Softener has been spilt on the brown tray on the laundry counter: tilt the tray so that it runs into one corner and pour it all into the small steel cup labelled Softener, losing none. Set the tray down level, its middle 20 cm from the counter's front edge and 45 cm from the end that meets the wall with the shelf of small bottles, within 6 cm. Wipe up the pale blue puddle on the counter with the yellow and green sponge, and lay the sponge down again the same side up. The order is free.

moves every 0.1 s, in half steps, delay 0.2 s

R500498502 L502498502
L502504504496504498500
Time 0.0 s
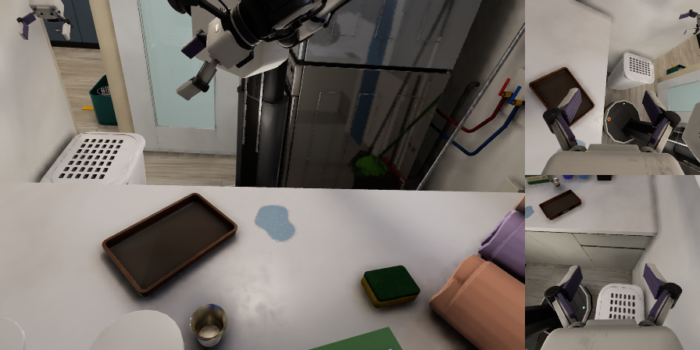C538 R350572486516560421402502482096e364488585 L469553391426564518491464593096e568492428

R502498504 L502512506490512496497
L504522508484522492500
L506532508478532488497
L506542510472540485500
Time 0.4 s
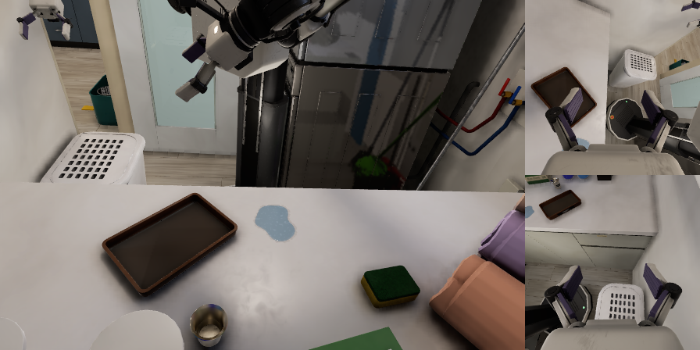C538 R350572486516560422402502482096e364488585 L469556391429568520498470596093e565491427

L508546510470548485500
L510548512470552483500
L512546512470552483495
L512546512472554483500
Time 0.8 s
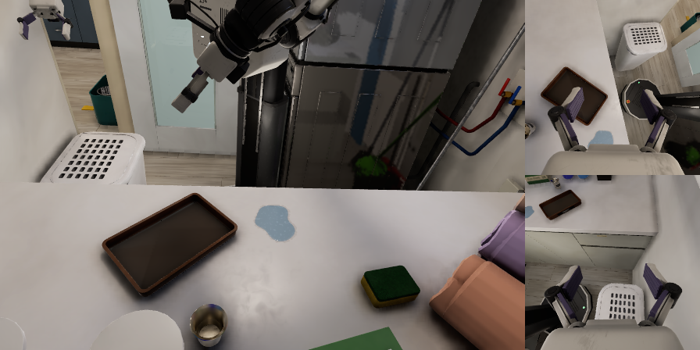C538 R350572486516560422402502482096e364488585 L470565393444579525528489595090e554487425

L514544510474554485500
L514544510478556486500
L514542510478556484495
L516540508480558484500
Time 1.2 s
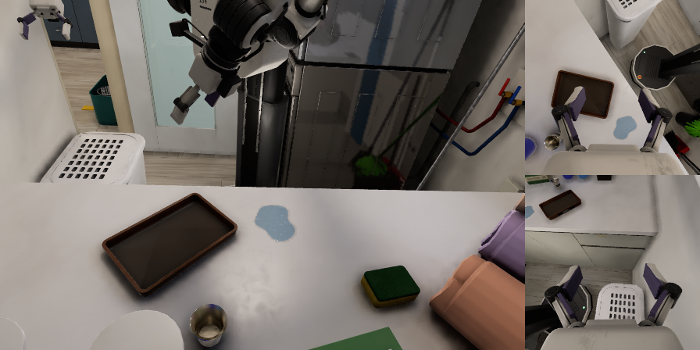C538 R350572487516560422402502482096e364488586 L472575395463588528562501579085e543485424

L518538508482558486500
L518538508484558486500
R502498502 L518536506486558486496
L518534504488560486500
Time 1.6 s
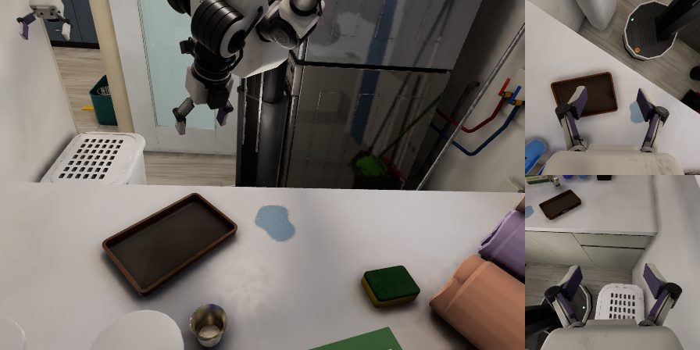C538 R350572486516560422402502482096e364488586 L475584396484595527589501546080e530483423

L516532502490560486500
L516530502492560486500
L516526502492558486495
L516526500494558484500
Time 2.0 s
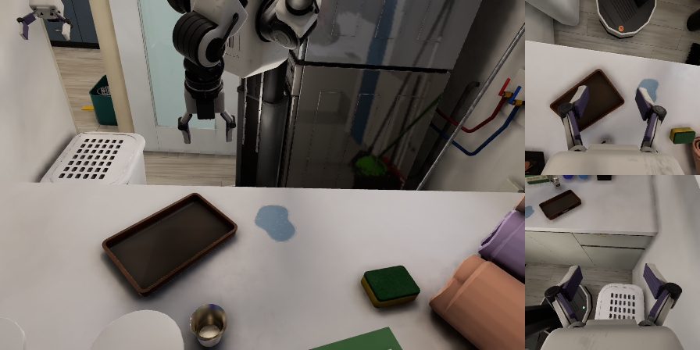C538 R350572486516560422402502482096e364488585 L478591396505597523600494505076e518483423

L516524498496560484500
L514524498498560484500
L514522496498560484496
L512520496500560484500
